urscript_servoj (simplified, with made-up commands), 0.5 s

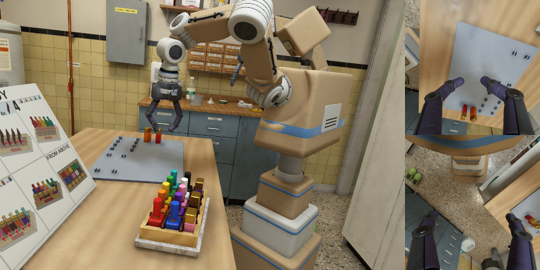R joints 162 -20 -115 72 -51 77 106, 279 50 1140, 0 0 -100, 0 100 0, 126, tips 0 -74 146, 0 74 147. L joints 27 134 -31 116 -64 36 -9, 209 551 1005, 10 -5 -99, 41 91 -1, 31, tips 0 24 146, 0 -24 147. Torso joints 436. Base. Camera -418 1071 1223, 64 -72 -27, -73 -68 10
right: servoj([2.8303, -0.3529, -2.0070, 1.2550, -0.8815, 1.3417, 1.8585])
right: rq_move(0)
right: set_thumb([0.000, -0.074, 0.146])
right: set_index([0.000, 0.074, 0.147])
left: servoj([0.4751, 2.3342, -0.5358, 2.0321, -1.1183, 0.6359, -0.1539])
left: rq_move(193)
left: set_thumb([0.000, 0.024, 0.146])
left: set_index([0.000, -0.024, 0.147])
set_torso([0.436])
set_base([0.000, 0.000, 0.0000])

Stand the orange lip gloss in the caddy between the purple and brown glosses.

right: servoj([2.8302, -0.3520, -2.0060, 1.2561, -0.8819, 1.3416, 1.8588])
left: servoj([0.1687, 2.2178, -0.2368, 1.8895, -0.9815, 0.6851, -0.3308])
set_base([0.000, 0.000, 0.0003])
